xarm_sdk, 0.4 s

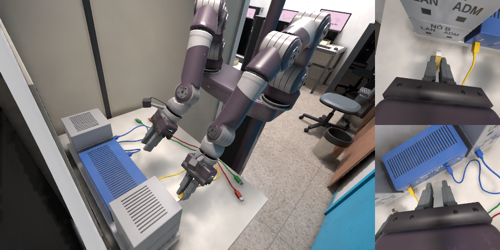R 546 4 931, 55 -18 -81, -33 -95 -1, 24. L 534 193 862, 54 1 -84, 0 -100 -1, 13. Base. Camera 773 397 1377, -57 -54 -61, -74 66 11
right.set_servo_cartesian([545.9, 3.7, 931.1, -179.5, -35.7, -19.3])
right.set_gripper_position(221)
left.set_servo_cartesian([533.8, 193.4, 861.7, -179.5, -32.4, 0.0])
left.set_gripper_position(121)
base.move(0.0, 0.0, 0.0)

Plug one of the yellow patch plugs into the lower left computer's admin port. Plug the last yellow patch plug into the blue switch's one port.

right.set_servo_cartesian([539.3, -32.4, 934.4, -180.1, -35.7, -25.6])
left.set_servo_cartesian([536.8, 173.8, 862.0, -180.0, -32.5, 0.3])
left.set_gripper_position(4)
base.move(0.1, 0.0, 0.0)
